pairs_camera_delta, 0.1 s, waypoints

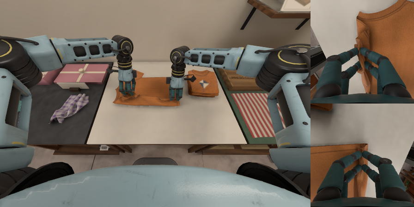R 107 -32 575, 1 77 64, 4 64 -77, 0, tips 19 -8 132, 19 7 132, -19 5 132, -19 -9 132. L -140 -61 552, -5 75 66, 14 -64 75, 0, tips 20 2 130, 19 -14 130, -19 -5 132, -19 10 131. Base. Head 0 57. Camera 514, 0 -54 -84

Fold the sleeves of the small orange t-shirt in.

R: position x=-1 y=-5 z=+7 rotation rx=-2.8 ry=+0.1 rz=-0.1 grip=+1 thumb thumb_x=+0 thumb_y=+34 thumb_z=-24 index index_x=+0 index_y=-47 index_z=-43 middle middle_x=+0 middle_y=-44 middle_z=-43 ring ring_x=+0 ring_y=+44 ring_z=-40 | L: position x=-1 y=-12 z=+21 rotation rx=-3.3 ry=+3.3 rz=+6.6 thumb thumb_x=-1 thumb_y=-30 thumb_z=-23 index index_x=+0 index_y=+44 index_z=-35 middle middle_x=+0 middle_y=+44 middle_z=-43 ring ring_x=+0 ring_y=-45 ring_z=-39 | base forward=+0 left=+0 turn_left=+0.0 | head pan=-0.4 tilt=-0.2
